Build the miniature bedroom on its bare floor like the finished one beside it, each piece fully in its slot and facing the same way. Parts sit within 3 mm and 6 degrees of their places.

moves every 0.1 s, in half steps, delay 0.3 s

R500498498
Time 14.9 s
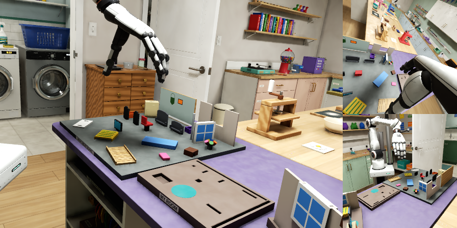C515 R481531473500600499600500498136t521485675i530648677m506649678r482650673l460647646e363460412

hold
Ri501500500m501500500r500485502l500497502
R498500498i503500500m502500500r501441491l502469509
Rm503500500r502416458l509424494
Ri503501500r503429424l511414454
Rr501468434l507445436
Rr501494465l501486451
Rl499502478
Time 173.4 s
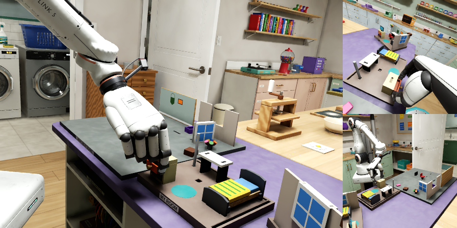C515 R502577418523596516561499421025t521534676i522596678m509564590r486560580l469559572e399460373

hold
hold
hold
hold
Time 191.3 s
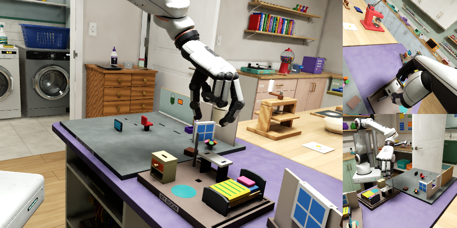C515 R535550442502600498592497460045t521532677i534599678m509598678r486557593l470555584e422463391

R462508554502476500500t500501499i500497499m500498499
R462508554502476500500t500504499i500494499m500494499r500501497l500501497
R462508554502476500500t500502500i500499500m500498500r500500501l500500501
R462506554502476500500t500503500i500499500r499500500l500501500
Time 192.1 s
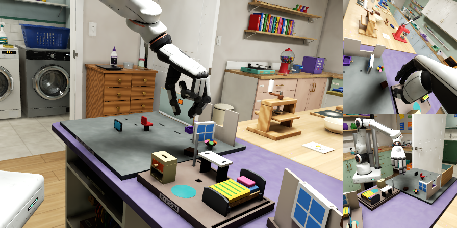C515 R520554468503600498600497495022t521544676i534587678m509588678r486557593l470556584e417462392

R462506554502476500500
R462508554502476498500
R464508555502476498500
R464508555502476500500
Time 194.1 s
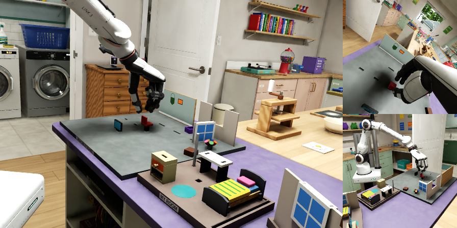C515 R489568517505600502579495561022t522545676i534588678m509588678r486557594l470556585e418466407

R500514498500500502500
R502530498500502502500
R502536498
R500532498502500500500
R500520496
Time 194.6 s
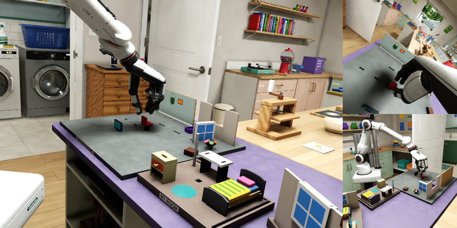C515 R489572517504600502579496561022t522545676i534588678m509588678r486557594l470556585e419467408

hold
hold
Rt500502500i500497500m500497500
Rt500504500i500495500m500495500
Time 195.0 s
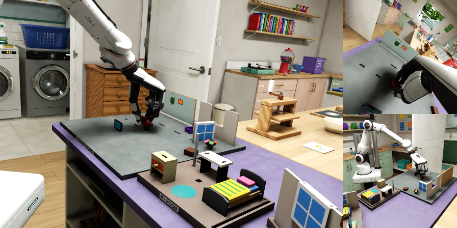C515 R489576517504600502579495561022t522545676i534588678m509588678r486557594l470556585e420467409

Ri500495500
Rt500504500i500495500m500495500
Rt500504500i500495500m500495500
Ri500495500m500495500
Rt499504500i500495500m500495500
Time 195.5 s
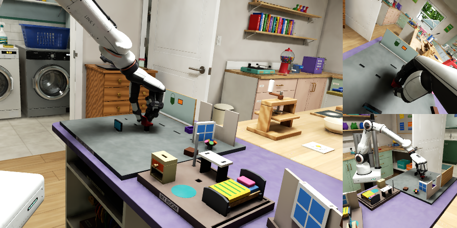C515 R489576517504600502579495561013t522549676i534583678m509583678r486557594l470556585e420467409

Rt499504500i500495500m500495500
Rt499500500i500499500m500499500
Rt501507497i499497498m500498498r500500498l501500499
Rt502514495i498494497m500495496r500500496l501500496
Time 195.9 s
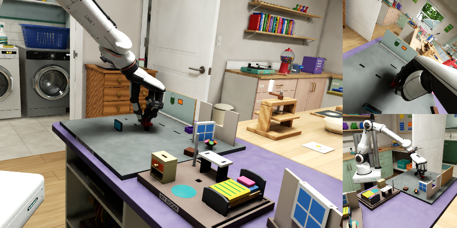C515 R489576517504600502579495561004t521552677i534578678m509578678r486557594l470556585e420467409

Rt502519494i498492497m500492496
R498496498t502517494i498492497r500500496l501501496
R498480498i498491497r500500496l501501496
R500462496m499492496r499500496
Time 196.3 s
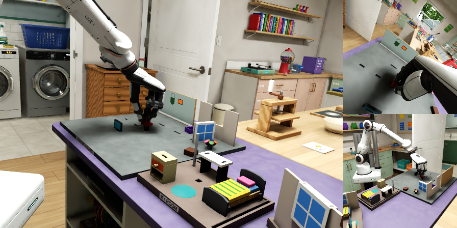C515 R489576517504600502579495561001t522554676i533577678m509577677r486557591l470556582e420467409

R508442479r499501496l500501497
R519434456r500501496l500501497
R529438431
R535448413r500501496l500501497
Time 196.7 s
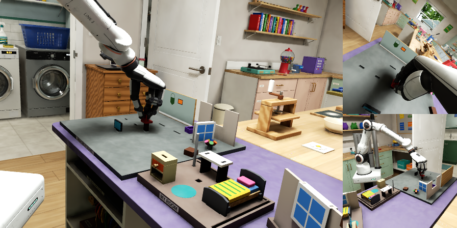C515 R489571516504600502579495561001t522555676i533577678m509577677r486557586l470557578e419466406

R538458405
R540460402
R543464400r499502498l500501499
R540470402
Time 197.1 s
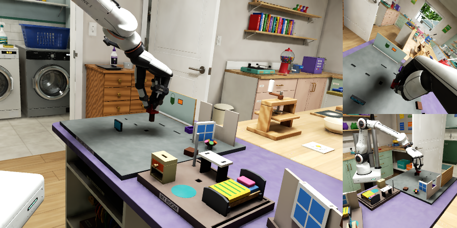C515 R497558498504600503579495561001t522555676i533577678m509577677r486559581l469558574e414462392

R543476400
R543482398
R543488398498500500500
R543494398
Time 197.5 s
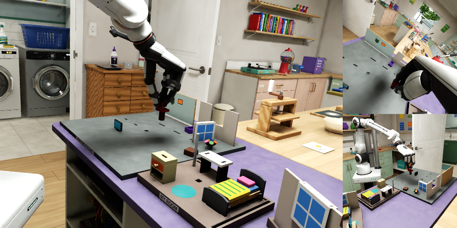C515 R505552479504600503579495561001t522555676i533577678m509577677r486560580l469560573e408460382

R543500396
R543508396
R541514396
R541522400
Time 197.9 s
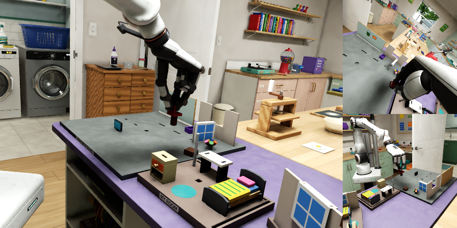C515 R514550458504600503579495561001t522555676i533577678m509577677r486560580l469560573e404459378

R540530402
R536538409
R528552426
R519560450
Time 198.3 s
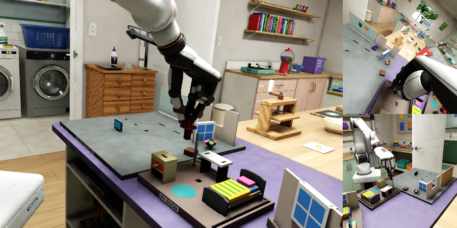C515 R523554436504600503579495561001t522555676i533577678m509577677r486560580l469560573e405459378

R509552473
R501540488
R498524496
R500510498
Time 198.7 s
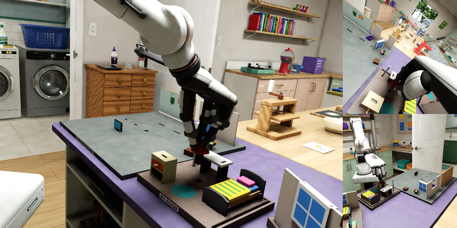C515 R529565422503600503579495562001t522555676i533577678m509577677r486560580l469560573e412460378

hold
R498502500
R498500500
hold
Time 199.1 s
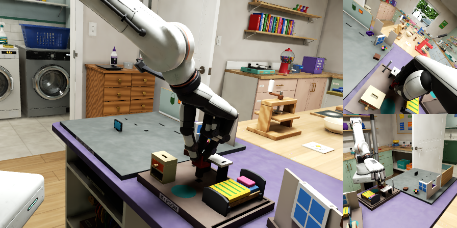C515 R529570421504600503579496562001t522555676i533577678m509577677r486560580l469560573e413460379

hold
R498500500
R498504500500498498500
R498508500
R498508500
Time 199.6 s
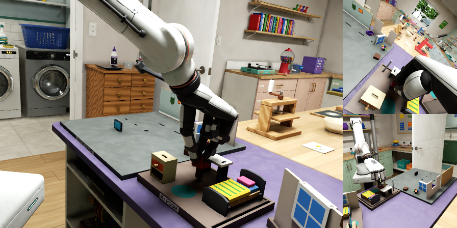C515 R529570421504600502579495561001t522555676i533577678m509577677r486560580l469560573e414460379

R498506500502500500500
R500504500
R500504498
R498508498
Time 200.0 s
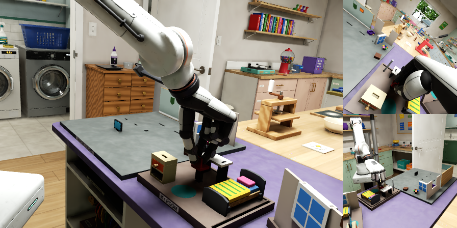C515 R529572422504600503578495562001t522555676i533577678m509577677r486560580l469560573e414460379

R498512498
R498514500
R498510500
hold
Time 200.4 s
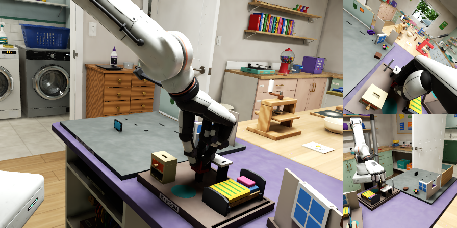C515 R529574422504600503578495562001t522555676i533577678m509577677r486560580l469560573e416460379

hold
Rt501508497i499496498m499496498
Rt500499500i500499500m500499500
Ri500501500m500501500
Rt500499500i500502500m500502500
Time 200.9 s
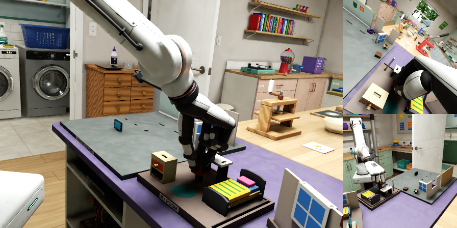C515 R529575422505600503578494562001t522555676i533576678m509577677r486560580l469560573e416460379

Rt500499500i500503500m500503500
Rt500498500i500503500m500503500
Rt500497500i500503500m500503500
Rt500498500i500504500m500504500r500500504l501497503
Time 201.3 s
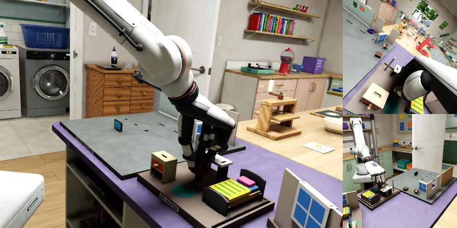C515 R529575422504600503578494562005t521552676i533578678m509578677r486560580l469560573e416460379

Rr500498505l500498504
Rr500499504l501497508
R500488498r500497505
R500470498r500498504l501499505
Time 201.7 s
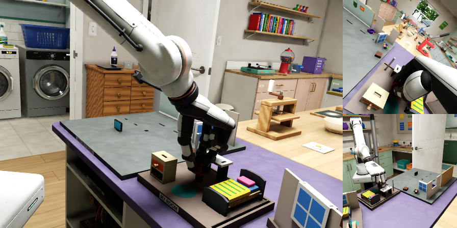C515 R529575422504600503578494562012t521549676i533583678m509582677r486560582l469558574e416460379

R502446504t500496501i500504500m500505501r500498504
R505424513r500500503l501500503
R513426533r500500503
R524442561t500498500m500501500r500500503
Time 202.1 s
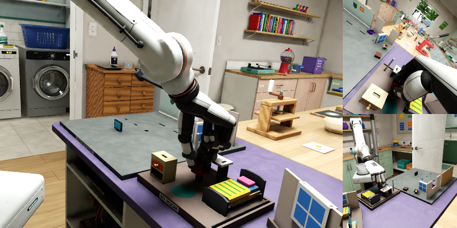C515 R529571422504600503578494562013t521549676i533584678m509584677r486557588l469556582e413460379

R533462584i500501500r500500503
R538476595l500500501
R536484594
R536484594
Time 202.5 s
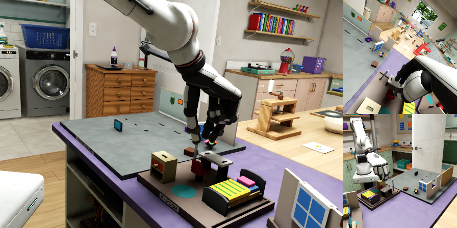C515 R533557431504600503578495562021t521545677i534588678m509588678r486556592l470556584e415460380

R536484596
R536486596
R538486595502502498500
R536484594
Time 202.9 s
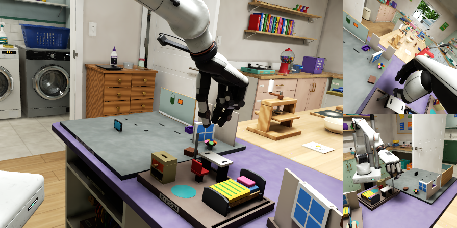C515 R542554452504600502578496562022t521545677i534588678m509588678r486557593l469556585e427463388

R536484596
R538484595
R538484595
R538484596
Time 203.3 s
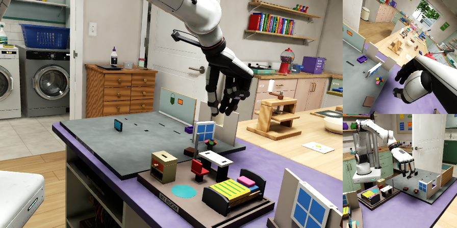C515 R550551473503600502579496561022t521545677i534588678m509588678r486557594l469556585e439470398

R535490590
R533498584500500498500
R524508561
R511518533
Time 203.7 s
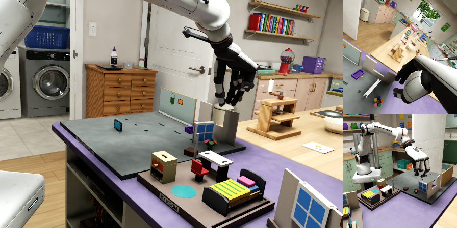C515 R559547494503600502579496561022t521545677i534588678m509588678r486557594l469556585e451482411

R503518508
R500514498
R498506496502500498500
R498500498
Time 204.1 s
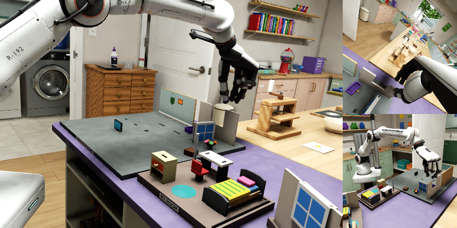C515 R564550506503600501579497561022t521545677i534588678m509588678r486557594l469556585e456490418

hold
R498498498
hold
R498504498
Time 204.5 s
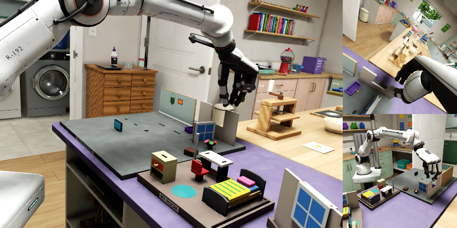C515 R564552506504600502579495561022t521545677i534588678m509588678r486557594l469556585e456489417

R498516498
R498528496
R498536496
R498534498
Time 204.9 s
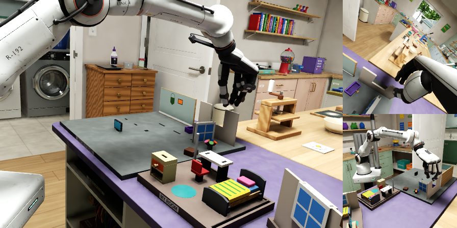C515 R564553506504600502579495561022t521545677i534588678m509588678r486557594l469556585e456489417

R498530498
R498520498
hold
hold
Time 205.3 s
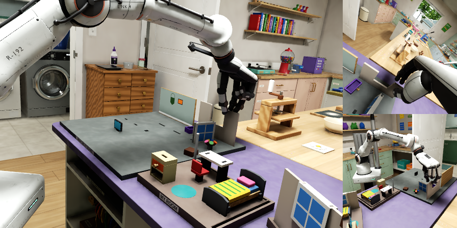C515 R564561505504600502579496561022t521545677i534588678m509588678r486557594l469556585e456490417

hold
Rt500505500i500495500m500494500
hold
Rt500505500i500495500m500494500
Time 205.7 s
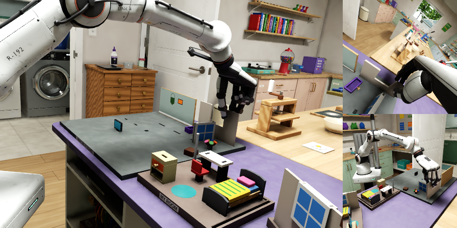C515 R564563505504600502579496561022t521545677i534588678m509588678r486557594l469556585e456490417

Rt500505500i500495500m500494500
Rt500504500i500495500m500494500
Rt500505500i500494500m500494500
Rt500505500i500494500m500495500
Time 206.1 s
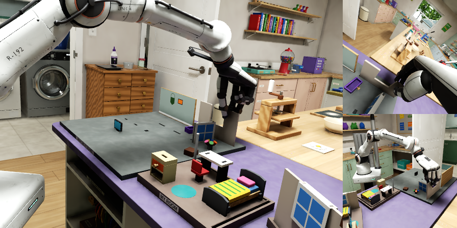C515 R564563505504600502579495561011t521550677i534583678m509582678r486557594l469556585e456490417

Rt500500499i500494500m500499499
Rt501507497i499498498m499496497r500501499l501500499
Rt501514495i498496497m499493496r500500496l501500496
Rt502520493i498494496m499492496
